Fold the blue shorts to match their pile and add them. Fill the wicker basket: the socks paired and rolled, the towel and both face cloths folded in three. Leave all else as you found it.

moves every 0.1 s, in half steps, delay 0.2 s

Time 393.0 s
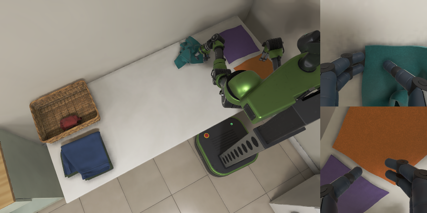C569 R674851483500600500465499406039t500472645i512527647m488527647e683828388 L569882500494600500400494498031t500524645i512476646m488476646e584806416

L492502496t500496501i500503501
L492504496t500495500i500504500m500504500
L492504496t500494499i500505500m500505500
L492504496t500494499i500505500m500505500
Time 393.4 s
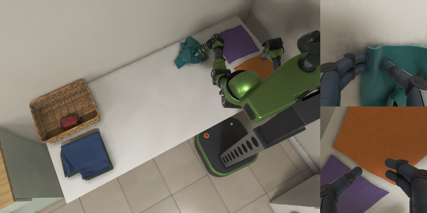C569 R674851483500600500465500406039t500472645i512527647m488527647e683828388 L568882500493600500400493498023t500520646i512480647m488480647e584806416

L492504496t500495500i500504500m500504500
Lt500496500i500505500m500504500
Lt500496500m500504500
Lt500495500i500504500m500504500
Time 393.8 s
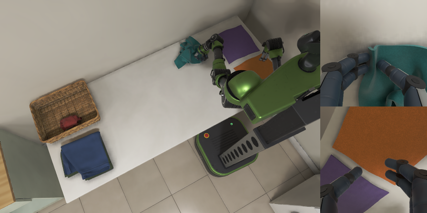C569 R674851483500600500465499406039t500472645i512527647m488527647e683828388 L567882500493600500400493498011t500514645i512485646m488485646e584806416

Li500505500m500504500
Lt500501500m500505500
L498504496t500501500i500506500m500505500
Li500506500m500506500
